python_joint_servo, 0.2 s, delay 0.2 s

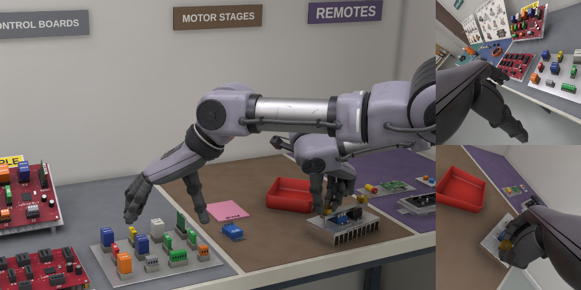R joints 7 -5 66 -34 -96 129, 361 -332 938, 0 1 -100, -56 -83 0, 19, tips 16 29 124, 22 63 125, 5 63 125, -11 40 62, -27 38 56. L joints 30 -17 54 157 49 -167, 622 -17 1036, 0 0 -100, -100 0 0, 96, tips 15 12 123, 26 -105 124, 5 -106 125, -16 -106 122, -40 -102 103. Torso joints 739. Base. Camera 386 926 1483, 16 -94 -32, -99 -17 2
right.servo_j([0.119, -0.080, 1.152, -0.591, -1.674, 2.244])
right.gripper.move(0.019)
right.move_thumb(0.016, 0.029, 0.124)
right.move_index(0.022, 0.063, 0.125)
right.move_middle(0.005, 0.063, 0.125)
right.move_ring(-0.011, 0.040, 0.062)
right.move_little(-0.027, 0.038, 0.056)
left.servo_j([0.522, -0.304, 0.950, 2.739, 0.863, -2.910])
left.gripper.move(0.096)
left.move_thumb(0.015, 0.012, 0.123)
left.move_index(0.026, -0.105, 0.124)
left.move_middle(0.005, -0.106, 0.125)
left.move_ring(-0.016, -0.106, 0.122)
left.move_little(-0.040, -0.102, 0.103)
torso.move(0.739)
base.move(0.000, 0.000, 0.000)

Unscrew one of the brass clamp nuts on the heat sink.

right.servo_j([-0.159, -0.084, 1.422, -0.769, -1.134, 1.498])
right.gripper.move(0.003)
right.move_thumb(0.016, 0.045, 0.120)
right.move_index(0.021, 0.056, 0.123)
right.move_middle(0.005, 0.054, 0.122)
right.move_ring(-0.011, 0.041, 0.058)
right.move_little(-0.027, 0.039, 0.053)
left.servo_j([0.523, -0.304, 0.949, 2.739, 0.862, -2.910])
